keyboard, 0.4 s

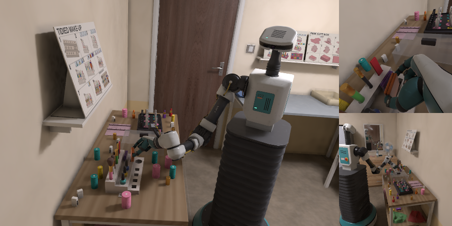R -125 653 1024, -73 67 -17, -21 2 98, 32, tips 15 14 124, 15 78 125, 7 45 63, -10 43 56, -22 42 51. Base. Camera 751, 3 39 92, 100 -8 0

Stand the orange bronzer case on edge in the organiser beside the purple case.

> a2 f4 w20 k5 e9 j7 x15
